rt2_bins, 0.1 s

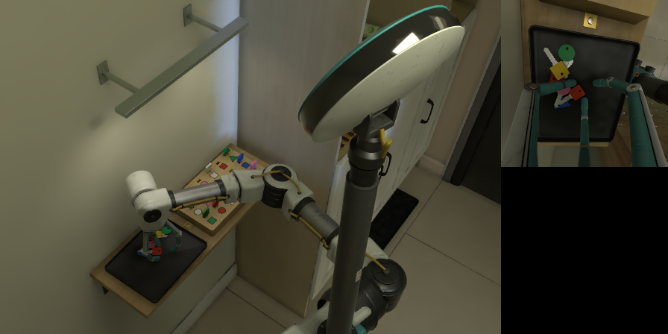R 606 86 18, -6 -9 -99, -99 10 5, 39, tips 0 -26 200, 22 13 199, -23 14 200. Base. Camera -318 538 1514, 51 -43 -74, -62 -78 3

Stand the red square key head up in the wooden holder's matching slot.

0 128 128 128 127 128 127 209 128 132 128 125 126 129 131 126 128 128 128 128
